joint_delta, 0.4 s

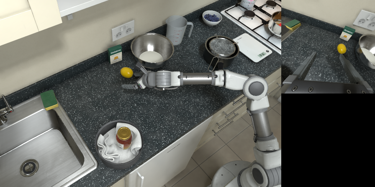R joints 21 45 69 83 99 -46 51, 695 210 140, 73 14 -67, 25 -96 8, 80. Torso joints 173. Camera 76 655 1059, 46 -38 -80, -59 -81 5

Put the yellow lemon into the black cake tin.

R436587457285535413368500
